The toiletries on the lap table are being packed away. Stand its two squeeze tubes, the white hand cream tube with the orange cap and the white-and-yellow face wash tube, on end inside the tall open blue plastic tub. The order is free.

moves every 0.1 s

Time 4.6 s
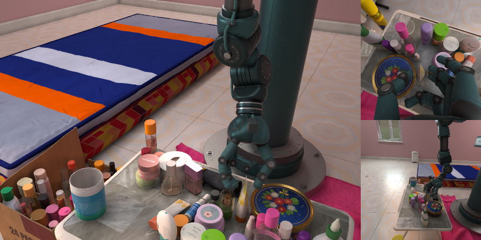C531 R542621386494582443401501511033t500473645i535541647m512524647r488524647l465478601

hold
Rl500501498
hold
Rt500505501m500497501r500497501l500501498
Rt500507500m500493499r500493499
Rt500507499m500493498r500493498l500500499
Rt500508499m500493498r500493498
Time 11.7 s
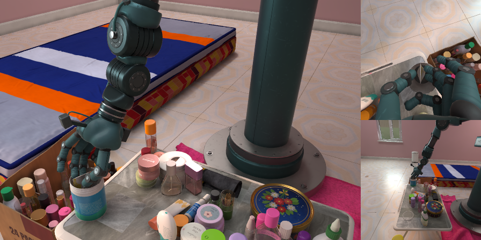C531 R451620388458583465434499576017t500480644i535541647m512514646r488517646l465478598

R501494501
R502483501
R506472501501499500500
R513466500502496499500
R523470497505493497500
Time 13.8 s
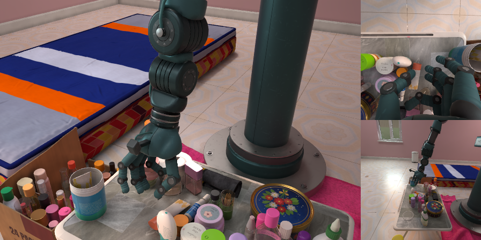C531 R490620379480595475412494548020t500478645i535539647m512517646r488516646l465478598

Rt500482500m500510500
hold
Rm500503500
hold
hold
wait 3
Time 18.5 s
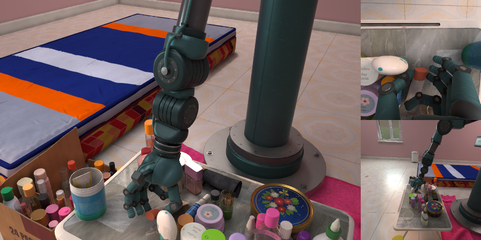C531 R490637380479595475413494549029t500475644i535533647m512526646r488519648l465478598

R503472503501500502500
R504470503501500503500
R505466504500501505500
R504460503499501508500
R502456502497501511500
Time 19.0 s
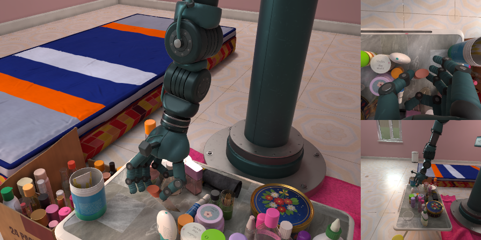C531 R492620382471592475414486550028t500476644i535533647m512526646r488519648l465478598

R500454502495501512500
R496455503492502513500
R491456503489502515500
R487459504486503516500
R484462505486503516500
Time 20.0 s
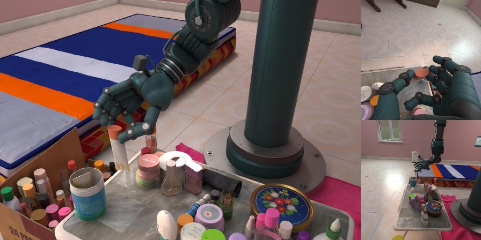C531 R471587389433555450429472565028t500476644i535533647m512526646r488519648l465478598

R455500521492503508500
R463501518494503506500
R472501513496502505500
R485501507
R494500503
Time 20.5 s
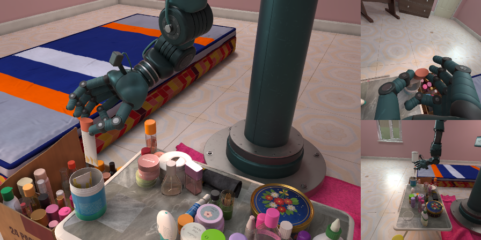C531 R457588395428546448433472569028t500476644i535533647m512526646r488519648l465478598

hold
hold
hold
hold
hold
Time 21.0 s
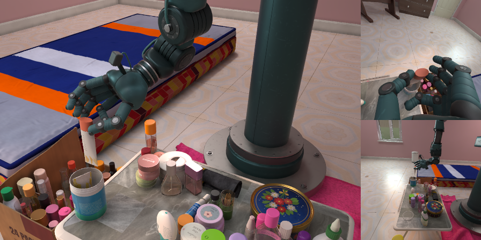C531 R457587395428546448433472569028t500476644i535533647m512526646r488519648l465478598

hold
hold
hold
hold
R498501501500499499500
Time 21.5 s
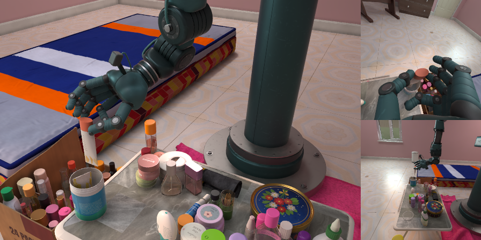C531 R457588395428546448433472569028t500476644i535533647m512526646r488519648l465478598

R497502501500498498500
R495503503500496497500
R495503502500496497500
R495506502500496498500
R498512499
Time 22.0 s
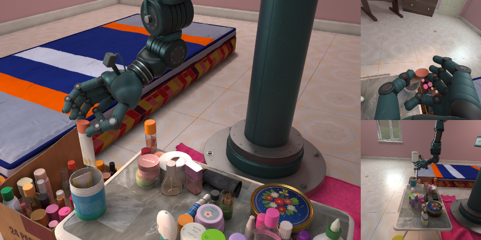C531 R455589396432548445429474566028t500476644i535533647m512526646r488519648l465478598

R499518500
R501520499
R501524500
R501528500
R500533501
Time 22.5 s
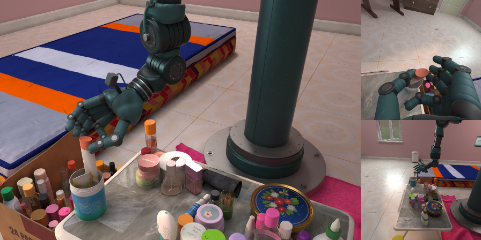C531 R455601396432549445428474565028t500476644i535533647m512526646r488519648l465478598

R500534501
R500533501
R500530500
R500523500
R500516500
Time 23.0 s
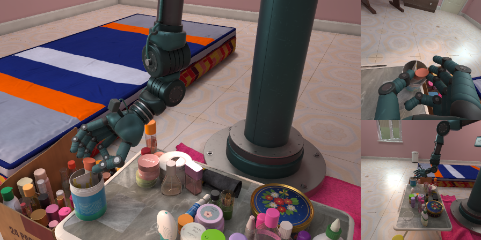C531 R455616396432549445428474565028t500476644i535533647m512526646r488519648l465478598

R500508500
R500503500500500499500
hold
hold
hold
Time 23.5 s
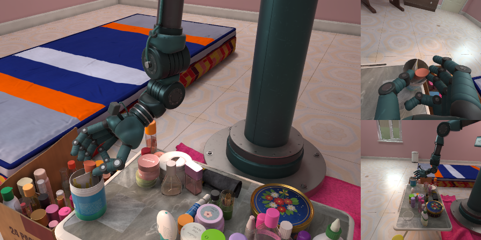C531 R455617396433549445428475565028t500476644i535533647m512526646r488519648l465478598

hold
Rt500496500r500502500
hold
Rt500496500
Rt500496500r500502500
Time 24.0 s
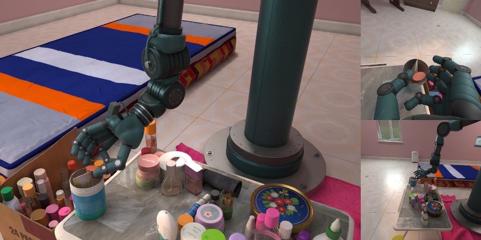C531 R455617396433549445428475565032t500473644i535533647m512526646r488520648l465478598

hold
Rr500502500
Rt500499500
Rr500502500
hold
Rr500502500
hold
Rr500502500
hold
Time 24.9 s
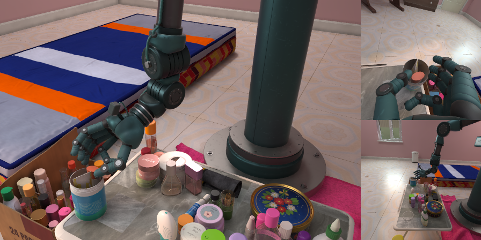C531 R455617396433549445428475565037t500470644i535533647m512526646r488525648l465478598

R500494500
R501483500r500500499
R503471502501500499500r500500499
R506463505503501497500
R511458509505502495500r500501499
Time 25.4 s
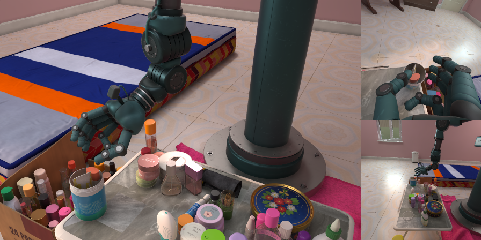C531 R456608397433551445428475565037t500470644i535533647m512526646r488525647l465478598

R517456513508503493500
R518461514508503493500
R515469512507503494500
R509482508505502496500
hold
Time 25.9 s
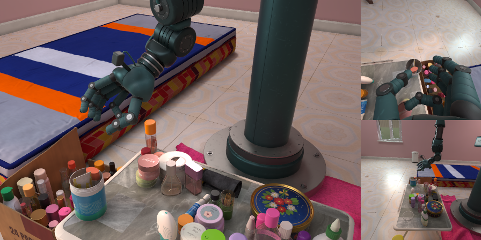C531 R463591402437563454428475565037t500470644i535533647m512526646r488526647l465478598

hold
hold
R500500500
hold
hold
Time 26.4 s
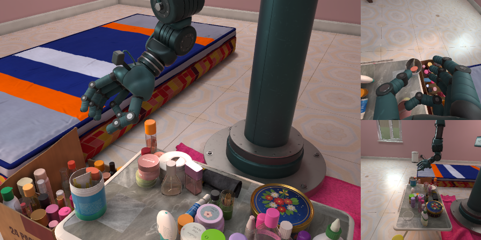C531 R463591403437563455428474565037t500470644i535533647m512526646r488526647l465478598

hold
hold
hold
hold
hold
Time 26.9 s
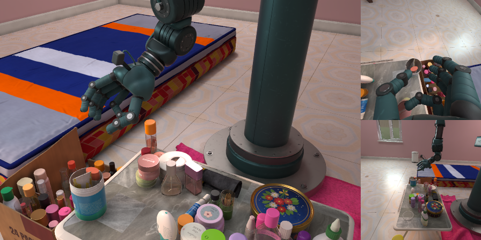C531 R463591403437563455428474565037t500470644i535533647m512526646r488526647l465478598

done
